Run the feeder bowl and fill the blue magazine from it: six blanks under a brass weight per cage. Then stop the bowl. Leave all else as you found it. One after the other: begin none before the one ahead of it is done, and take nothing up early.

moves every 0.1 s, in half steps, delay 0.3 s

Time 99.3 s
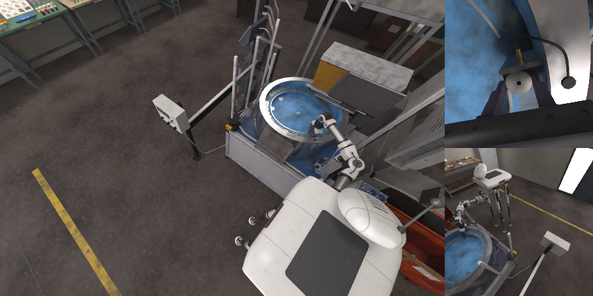C562 R681788431500600503503503400044e699738341

R525400468500502500500
R538412449498506500500
R550426435498508500500
R557444426498512500500
R562460419498516500500
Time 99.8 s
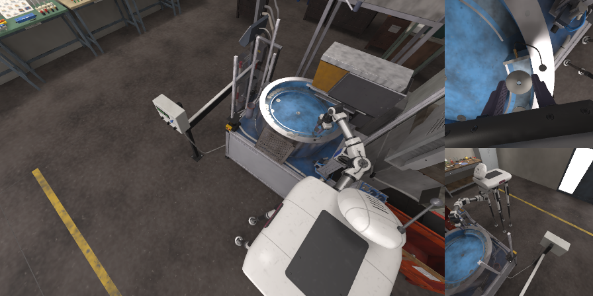C562 R686764425500600503502503400044e700726336

R565474413498518500500
R569484410498520500500
R569492410498520500500
R569496412498520500500
R567498412498520500500
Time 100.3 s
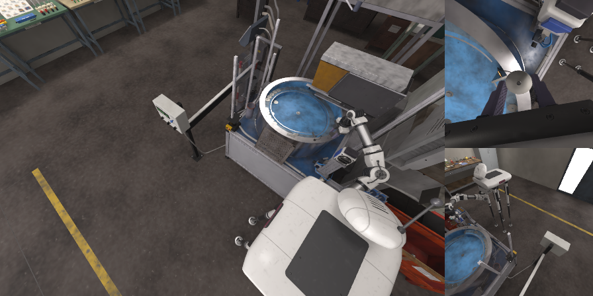C562 R700754406500600502490502401044e709721320

R567500410500520500500
R569500410500520500500
R569500410498520502500
R569500412498520502500
R567500412498520500500
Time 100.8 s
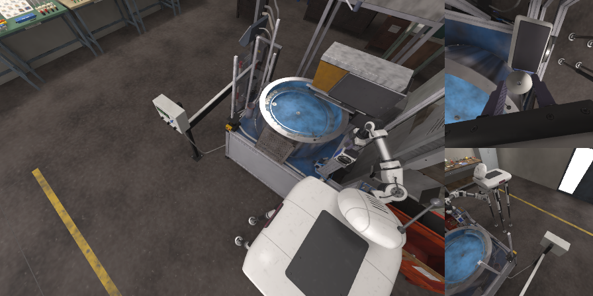C562 R720753380501600502470502405044e720720292

R567500410498520500500
R567500410498520500500
R569504410498520500500
R569508412498520500500
R567520412500520500500
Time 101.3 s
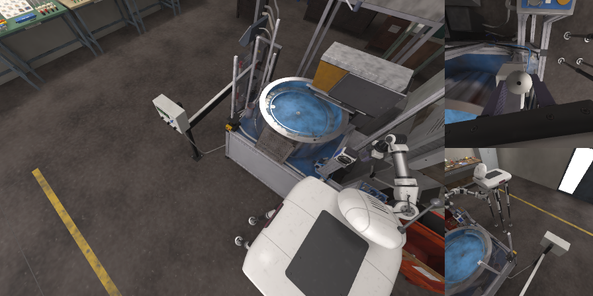C562 R735753359500600501455501411044e722721275

R563532415500518500500
R558550422498516500500
R554566433498514498500
R544582444500510498500
R533594456500506500500
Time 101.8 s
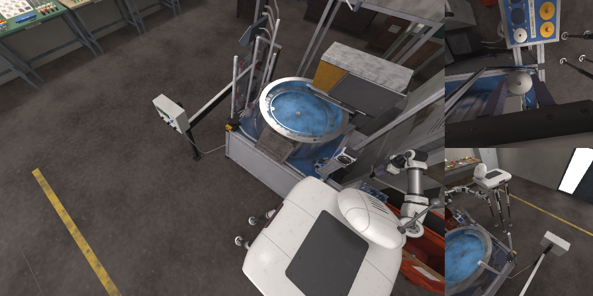C562 R754760334500600500439500421044e721726254

R522600470500504500500
R514598484
R507580491
R501556496
R500528500
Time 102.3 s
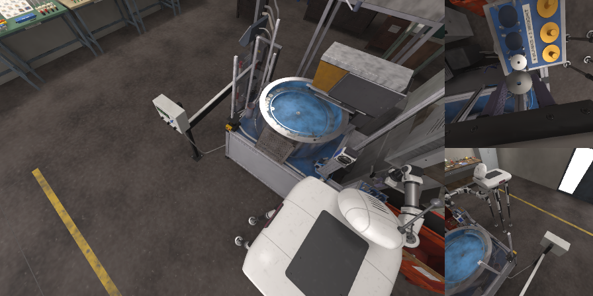C562 R762784324500600500435500424044e721739244

hold
hold
hold
hold
R500508500
R500516500
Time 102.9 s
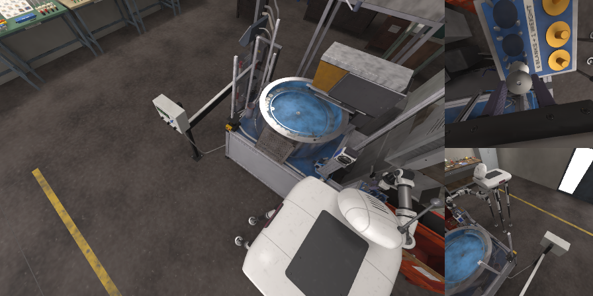C562 R762792324500600500435500424044e721742243

R500530500
R500540500
R500546500
R502544500
R500534500
R500522500500500500510
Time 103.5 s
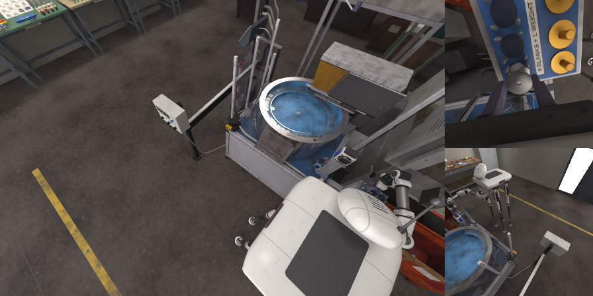C562 R762799324500600500435500424044e722746243

R500510500
hold
hold
hold
hold
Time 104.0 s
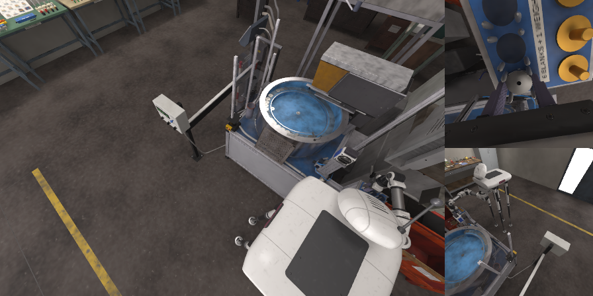C562 R763805324500600500434500424044e722749243

hold
hold
R500480500
R500456500
R500426500
R498408502
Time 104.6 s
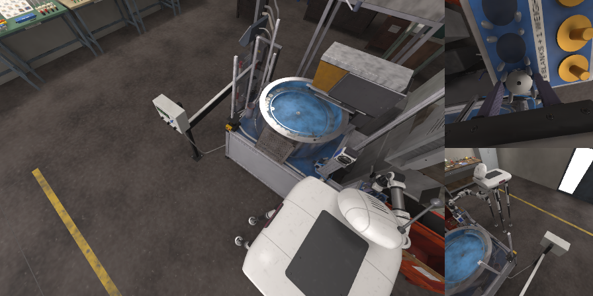C562 R762805324500600500435500424054e722749243

R495396507
R488392516500498500500
R480392526500496500500
R473398535500492500500
R465410548500488500500
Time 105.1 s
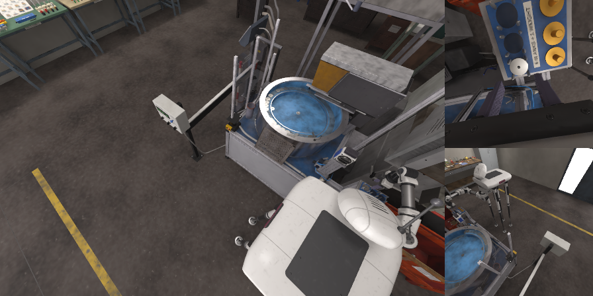C562 R761780325501600500435500424054e721736245

R455422560500484500500
R445438572500482500500
R440452581500480500500
R437470585500480500500
R433484588500480502500
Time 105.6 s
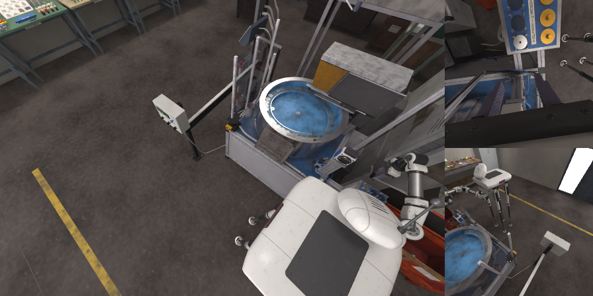C562 R751758339501600500444501417054e721725257

R431494590502480502500
R431498590502480500500
R433500590502480500500
R431500590500480500500
R431500590500480500500
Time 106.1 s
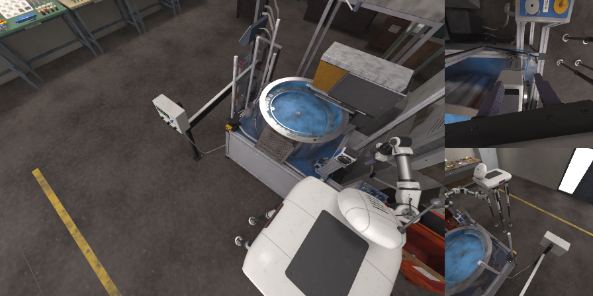C562 R736753359500600501458501409054e722721271

R431500590502480500500
R433502590502480500500
R433500590502482500500
R431500590502480500500
R431502590502480500500
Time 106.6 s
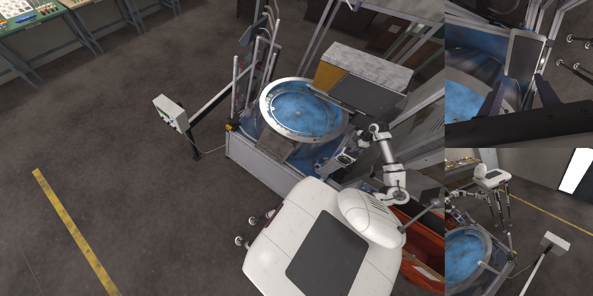C562 R716753385500600501477501403054e719720298

R431506590502480500500
R433512590502480500500
R433520588502482500500
R435530585502486500500
R440546581502490500500
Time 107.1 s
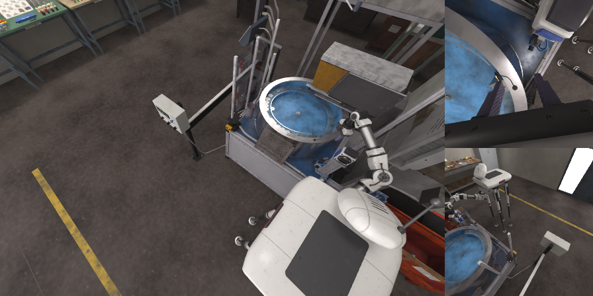C562 R700754406500600502493502400054e712721317

R445560574502494500500
R458576555
R472586539
R487576520500500500500
R493556507
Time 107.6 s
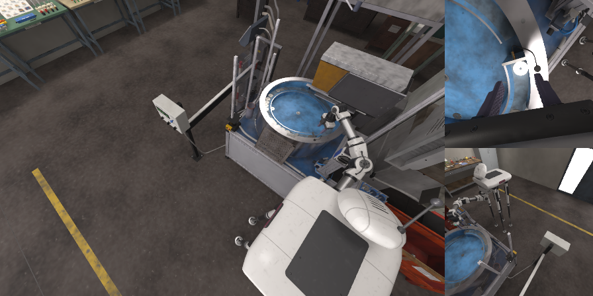C562 R684765427500600502503502400054e699726337

R498530502
hold
hold
hold
hold
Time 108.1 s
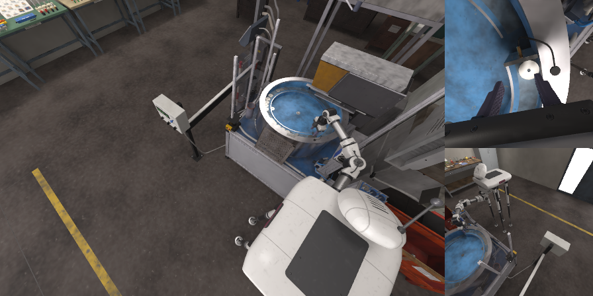C562 R681780431500600502503502400054e698734341

R500508498
R500518498
R500532500
R500542502
R498544500
R498536500
R500522500
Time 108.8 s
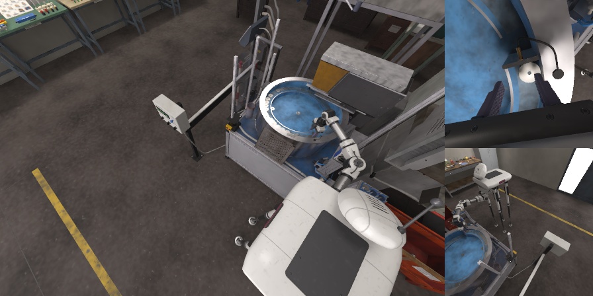C562 R681786431500600502503502400054e699737341

R500514502
R500506514
R498502525
R497502529
R498500523
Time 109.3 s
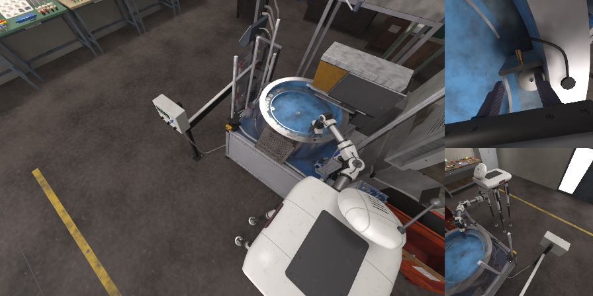C562 R681791431500600502503502400054e700740341

R500496512
R500490502
R501488480
R502494461
R503504469
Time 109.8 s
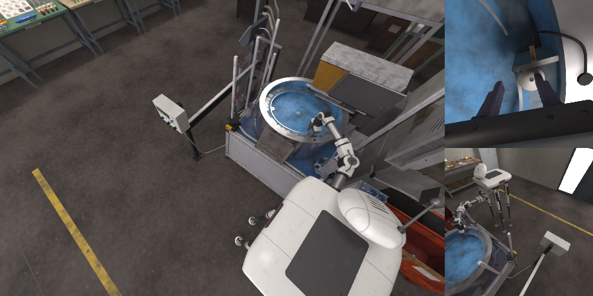C562 R681791436500600502503502400054e695740346

R502510489
R498514500
R498512502
R500506500
hold
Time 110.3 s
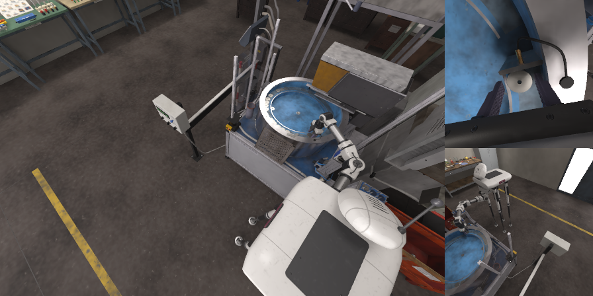C562 R681791431500600502503502400054e700739341

R500500500500500500460
R500500500500500500460
R500500500500500500460
hold
R500500500500500500460
R500500500500500500490
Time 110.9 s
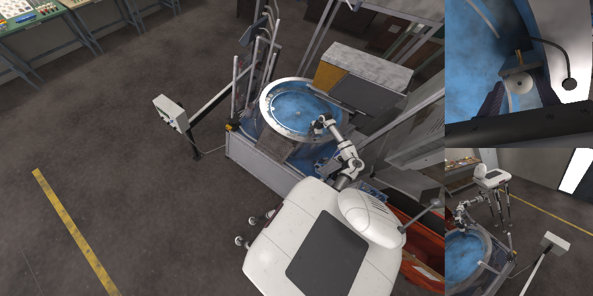C562 R681792431500600502503502400053e700740341

R500500500500500500490
R500500500500500500490
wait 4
R500480500
R500456500
R502426498
R505408493
R513398482
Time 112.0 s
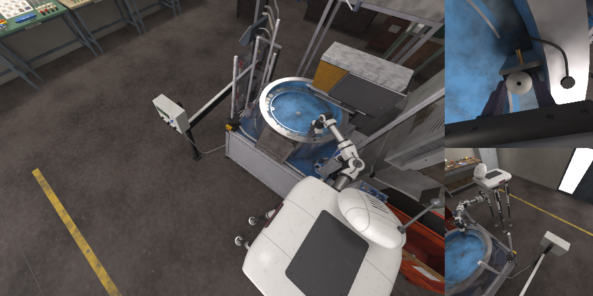C562 R681789431500600502503502400044e700739341

R523402468
R538412449500504500500
R550428435500508500500
R559444424498514500500
R562460419498516500500
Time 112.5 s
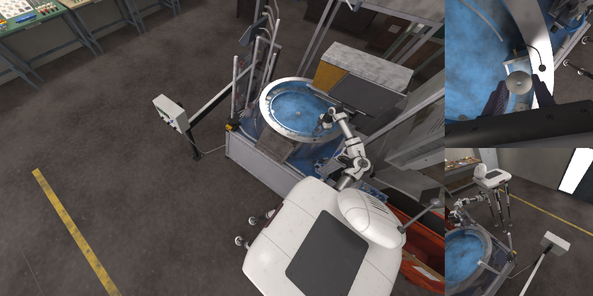C562 R685766426500600503503503400044e699728338

R565474415498518500500
R567484412498520500500
R569492410498520500500
R569496410498520500500
R569498410498520500500
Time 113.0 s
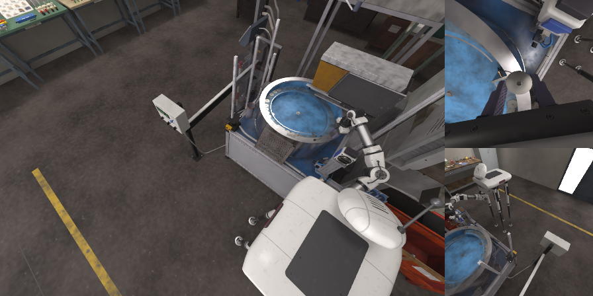C562 R702754403500600502488502401044e712720316

R567500412498520500500
R569500412498520500500e518494412
R569500410498520502500
R569498410498520500500
R567500410498520500500
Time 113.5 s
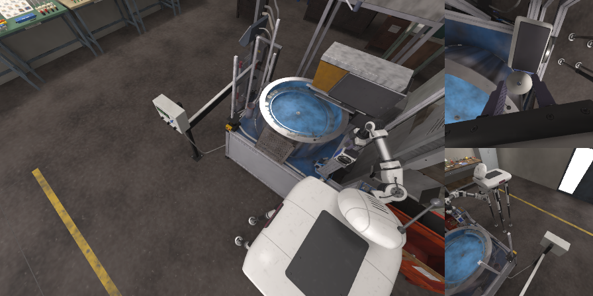C562 R718753382501600502472502404044e719720297

R567500412498520500500
R567500410500520500500
R569504410500520500500
R569510412498520500500
R567520414498520500500
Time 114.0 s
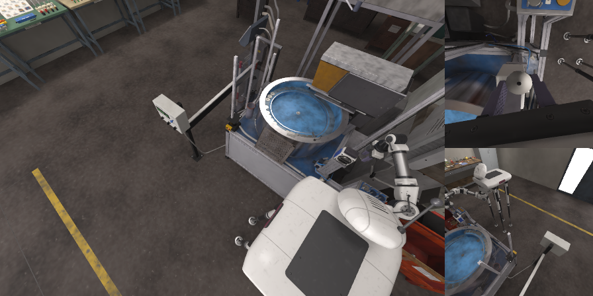C562 R737753357500600501454501411044e721720271

R564532417498518500500
R558550422500516500500
R552566431500514500500
R544582444500512500500
R534594458
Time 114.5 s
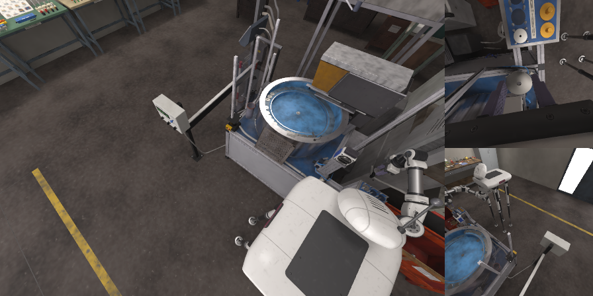C562 R754760335500600500439500421044e720726254

R522600470
R513598482
R507580491
R502558498
R500528500
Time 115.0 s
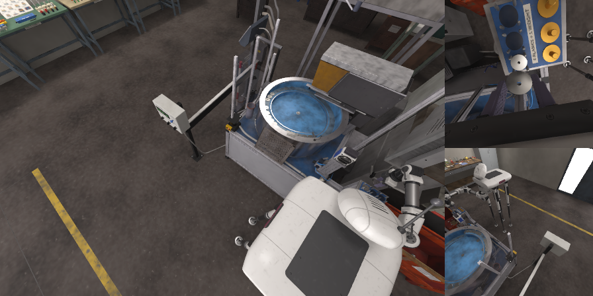C562 R762781325500600500435500424044e721735245

R498510500500502500500
R500500500
hold
R500500500
R500506500
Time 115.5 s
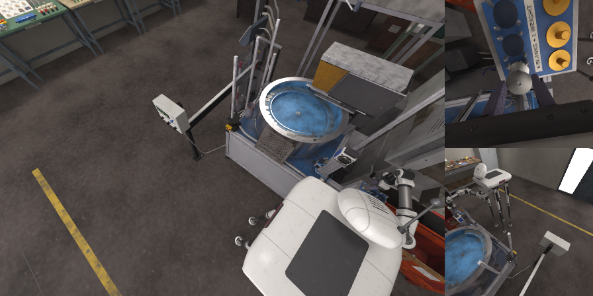C562 R762792324500600500435500424044e721742243

R500514500
R502526500
R502536500
R502542500
R500542498
R500532498
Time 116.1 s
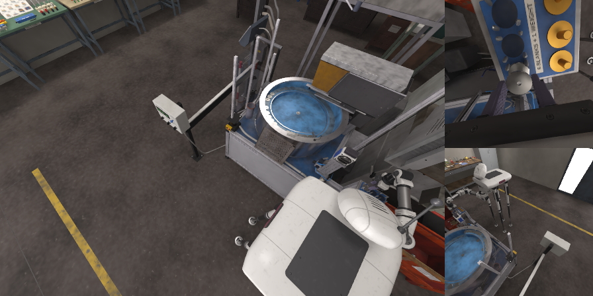C562 R763796324500600500434500424044e722744243

R500520500500500500510
R500510500
hold
hold
R500500500
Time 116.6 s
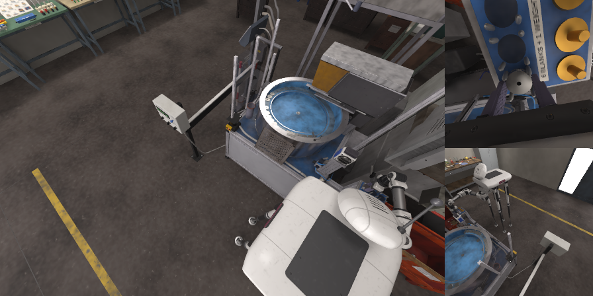C562 R763804324500600500434500424044e722747243

hold
hold
R500480500
R500456500
R498428502
R499408504
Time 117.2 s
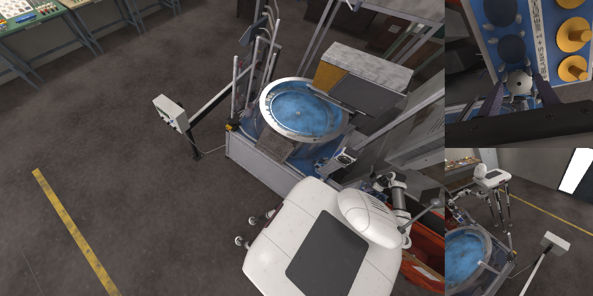C562 R763803324500600500434500424054e722747243

R493396509
R488392514500498500500
R480394526500496500500
R473398537500492500500
R464410550500488500500
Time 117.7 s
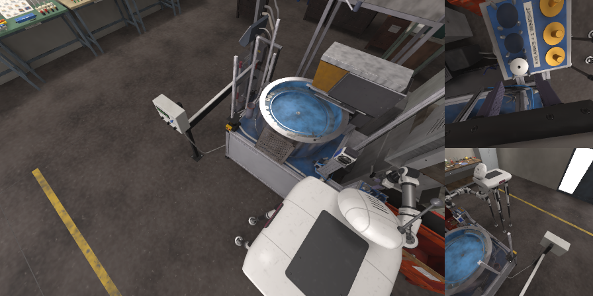C562 R762782325500600500435500424054e721738244

R453422560500484500500
R445440572500482500500
R440456581500480500500
R437472585500480500500
R433484588500480500500
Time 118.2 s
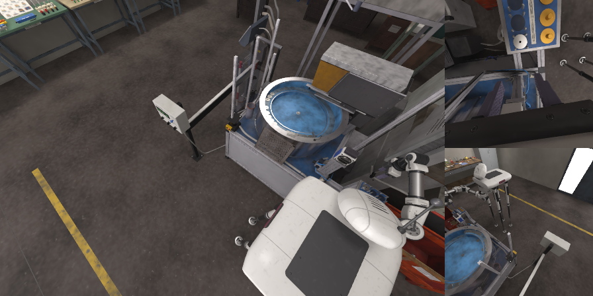C562 R753759337500600501443501418054e721726254

R431494590502480500500
R431498590502480500500
R433502590502480500500
R433500590500480500500
R431500590500480500500
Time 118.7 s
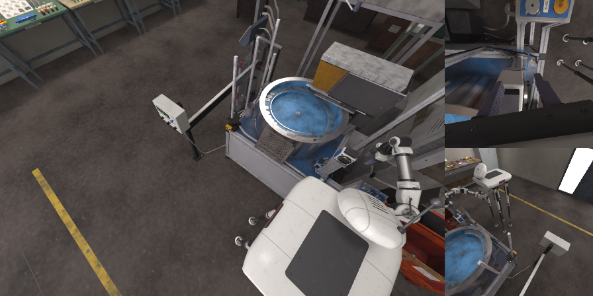C562 R736753359500600501458501409054e722721272

R431500590502482500500
R433500590502480500500
R433500588502480500500
R431500590502480500500
R431502590502480500500
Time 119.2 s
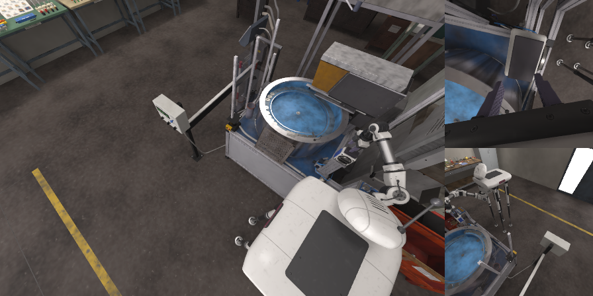C562 R716753385500600501477501403054e719720298

R433506590502480500500
R433512588502480500500
R433520588502484500500
R435530585502486500500
R440546581500490500500
